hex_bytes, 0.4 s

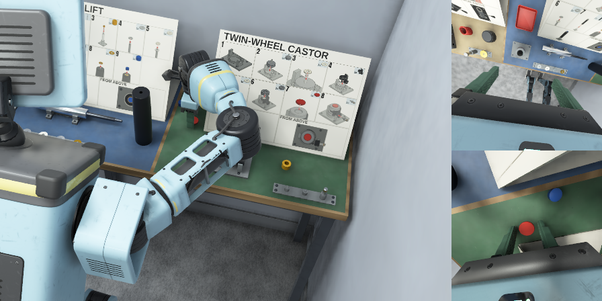R -7 1158 1078, 0 100 0, 20 0 98, 45. L -551 858 1076, 0 100 0, 98 0 -19, 110. Base. Camera 1175, 6 77 64, 100 -8 0

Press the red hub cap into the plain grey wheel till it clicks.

8028017FF800800800F4D800800800800800800000800800800
